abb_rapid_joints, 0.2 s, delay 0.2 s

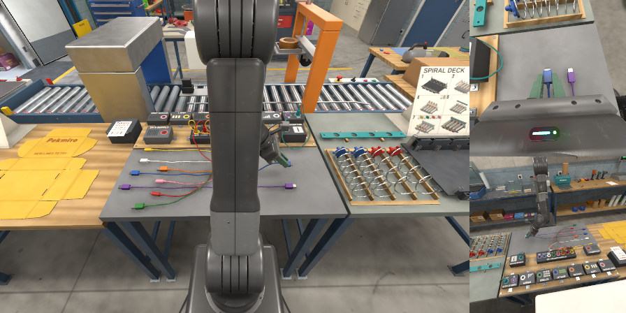R joints 0 28 119 -58 51 136, 417 -182 922, 0 -65 -76, -100 1 0, 17. Torso joints 408. Base. Head 0 45. Camera -88 0 1452, 71 0 -71, 0 -100 0
MoveAbsJ [0.2,27.9,119.3,-58.0,50.5,135.7], vmax, fine, tool0;
g_MoveTo 16.8;
Set_torso [407.5];
Set_base [0.0,0.0,0.0];
Set_head [0.1,44.9];

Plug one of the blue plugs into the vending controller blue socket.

MoveAbsJ [0.6,21.0,108.2,-30.4,54.9,108.3], vmax, fine, tool0;
g_MoveTo 0.0;
